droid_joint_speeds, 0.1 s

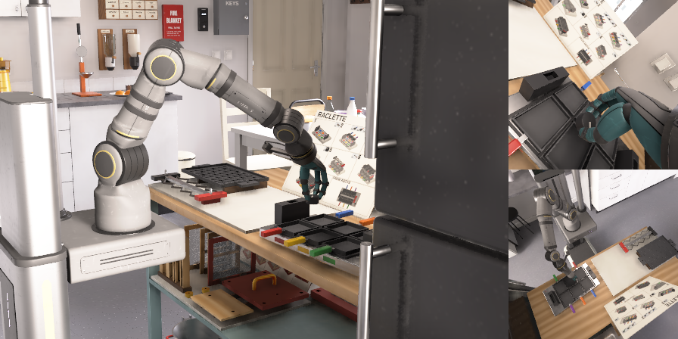R joints 66 23 36 106 27 31 -66, 481 -191 996, 1 1 -100, 98 18 1, 25, tips 11 20 104, 20 57 105, 5 57 106. Torso joints 577. Base. Camera -505 -1401 1409, 54 81 -22, 83 -56 0

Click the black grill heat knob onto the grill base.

[-0.15, 0.34, -0.53, -0.62, -0.25, 0.00, 0.52, 0.88, 0.000, 0.010, -0.010, 0.000, 0.000, 0.000, 0.000, 0.000, 0.000, 0.000, 0.000, 0.000, 0.00]
